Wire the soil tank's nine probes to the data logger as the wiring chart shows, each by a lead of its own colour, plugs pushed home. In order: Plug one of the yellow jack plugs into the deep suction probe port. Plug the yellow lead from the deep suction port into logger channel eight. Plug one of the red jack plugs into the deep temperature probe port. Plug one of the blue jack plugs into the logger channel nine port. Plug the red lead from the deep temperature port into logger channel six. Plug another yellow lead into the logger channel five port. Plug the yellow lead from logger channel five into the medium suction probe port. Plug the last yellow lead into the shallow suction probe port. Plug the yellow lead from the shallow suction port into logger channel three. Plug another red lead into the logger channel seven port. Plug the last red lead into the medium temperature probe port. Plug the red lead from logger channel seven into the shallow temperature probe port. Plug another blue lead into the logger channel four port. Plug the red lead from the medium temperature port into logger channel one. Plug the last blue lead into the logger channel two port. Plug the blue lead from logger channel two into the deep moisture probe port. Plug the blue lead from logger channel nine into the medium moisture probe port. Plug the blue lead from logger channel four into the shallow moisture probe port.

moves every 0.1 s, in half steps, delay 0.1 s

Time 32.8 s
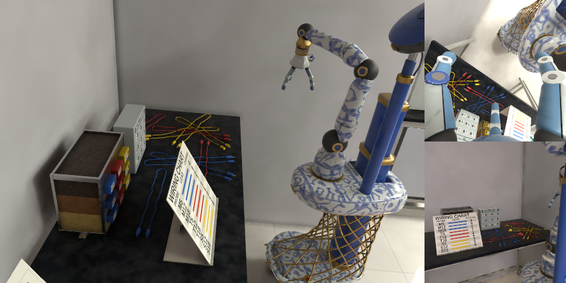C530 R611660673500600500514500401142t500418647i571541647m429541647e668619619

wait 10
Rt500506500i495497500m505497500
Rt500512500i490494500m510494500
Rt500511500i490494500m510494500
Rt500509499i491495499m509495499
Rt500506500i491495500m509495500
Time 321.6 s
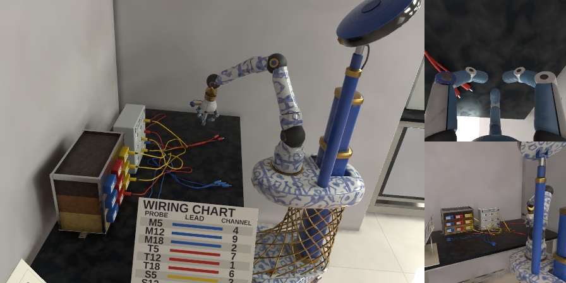C530 R509732695488599510517492598030t500477633i520511633m480512633e585633665

R568496474494444486500
R566496474494446486500
R560496476494450486500
R554498478496454488500
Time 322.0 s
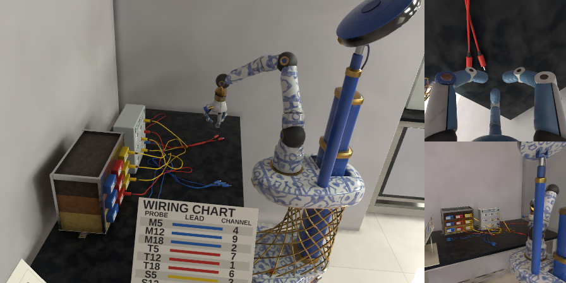C530 R523731689493600503475496597030t500477633i520511633m480512633e596631665

R542498482498464490500
R530498486498476492500e518500502
R516500494500488494500e512502508
R506500498500496498500e504502506
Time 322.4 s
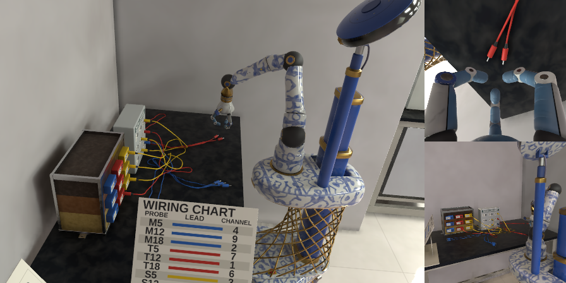C530 R533730685499600500449499586030t500477633i520511633m480512633e603630664

hold
R500500500
R500502500
R494514490500492500500
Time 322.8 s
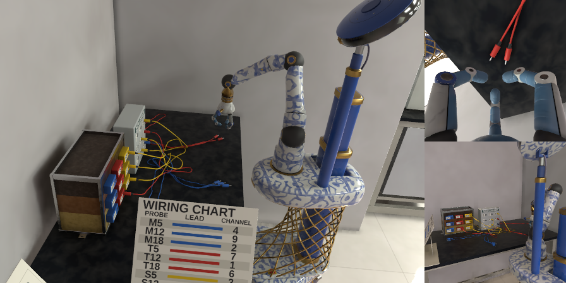C530 R533730685499600500448500585030t500477633i520511633m480512633e603630664

R486528480498484498500
R478542470500478498500
R476552468500476500500
R484556476500484500500
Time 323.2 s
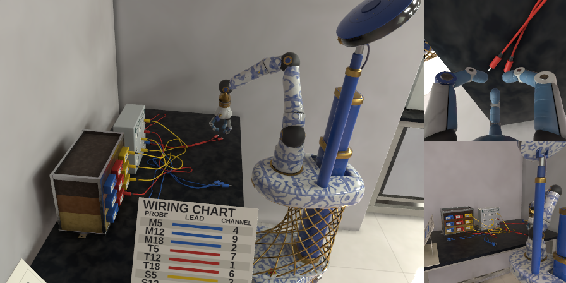C530 R529739679501600500436501577030t500477633i520511633m480512633e598634670

R492552488500492500500
R496542496
R500530498t500504500i497499500m502499500
R500516500500500502500t500506500i492496500m507496500
